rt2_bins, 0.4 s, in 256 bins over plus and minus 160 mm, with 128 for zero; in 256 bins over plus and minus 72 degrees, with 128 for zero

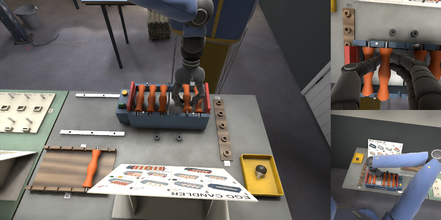R 562 33 954, 21 6 -98, 29 -96 0, 19, tips 0 -22 176, 15 19 178, -15 20 178. Base. Camera 1013 112 1570, -52 -20 -83, -34 94 -2

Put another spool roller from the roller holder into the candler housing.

0 128 128 115 128 128 128 248 128 128 128 128 128 128 128 128 128 128 128 128
